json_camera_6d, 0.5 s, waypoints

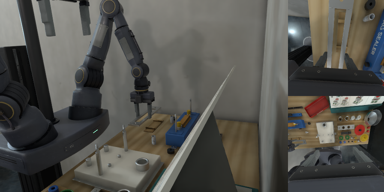R -183 -162 525, 7 96 26, -44 26 -86, 110. L -1 97 1055, 7 96 25, 89 5 -45, 55. Base. Camera 445, -7 -96 -26
{"right": {"position": [-0.183, -0.162, 0.525], "rotation": [0.896, 0.052, -0.442, -0.439, 0.264, -0.859], "gripper": 0.110}, "left": {"position": [-0.001, 0.097, 1.055], "rotation": [0.445, -0.259, 0.857, 0.892, 0.050, -0.448], "gripper": 0.055}, "base": [0.000, 0.000, 0.000]}

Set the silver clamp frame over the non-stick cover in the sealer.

{"right": {"position": [-0.183, -0.161, 0.525], "rotation": [0.896, 0.052, -0.442, -0.439, 0.264, -0.859], "gripper": 0.110}, "left": {"position": [0.156, 0.022, 0.950], "rotation": [0.446, -0.266, 0.855, 0.892, 0.052, -0.449], "gripper": 0.045}, "base": [0.000, 0.000, 0.000]}
